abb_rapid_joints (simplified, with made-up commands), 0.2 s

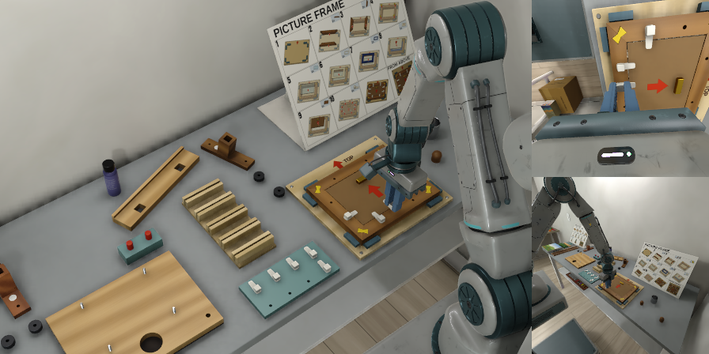R joints 17 35 -7 125 11 21 56, 432 -158 73, -1 0 -100, 100 2 -1, 11. Torso joints 516. Base. Camera -223 643 1224, 55 -40 -73, -58 -81 0
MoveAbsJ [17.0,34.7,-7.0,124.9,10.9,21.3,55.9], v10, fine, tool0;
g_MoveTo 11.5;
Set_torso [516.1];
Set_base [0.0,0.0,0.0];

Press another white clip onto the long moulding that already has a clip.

MoveAbsJ [22.9,37.6,-6.8,120.1,10.2,23.1,51.2], v300, fine, tool0;
g_MoveTo 0.5;
Set_base [-0.1,0.0,0.0];
